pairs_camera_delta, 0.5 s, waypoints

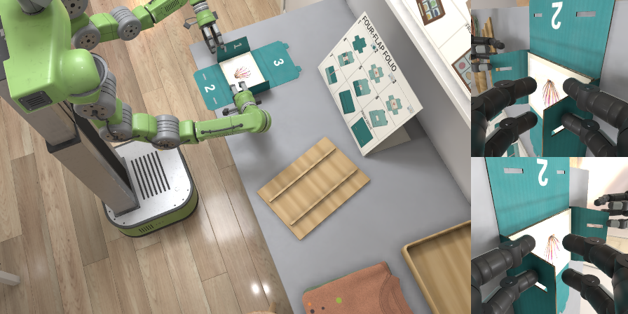R 9 -244 1698, -25 -50 83, -24 -80 -55, 23, tips 18 -20 147, 18 20 146, -18 19 146, -18 -20 147. L -74 -432 1787, 37 91 17, -16 -12 98, 23, tips 18 19 147, 18 -19 146, -18 -19 147, -18 20 146. Base. Camera 1538, -7 -40 -91

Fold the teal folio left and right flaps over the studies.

R: position x=-5 y=-11 z=+5 rotation rx=+5.4 ry=-1.9 rz=+0.4 grip=-1 thumb thumb_x=+0 thumb_y=+0 thumb_z=+0 index index_x=+0 index_y=+0 index_z=+0 middle middle_x=+0 middle_y=+0 middle_z=+0 ring ring_x=+0 ring_y=+1 ring_z=+0 | L: position x=+5 y=+11 z=-5 rotation rx=-5.3 ry=+2.4 rz=-0.6 grip=-1 thumb thumb_x=+0 thumb_y=+0 thumb_z=+0 index index_x=+0 index_y=+0 index_z=+0 middle middle_x=+0 middle_y=+0 middle_z=+0 ring ring_x=+0 ring_y=+0 ring_z=+0 | base forward=+0 left=+0 turn_left=+0.0
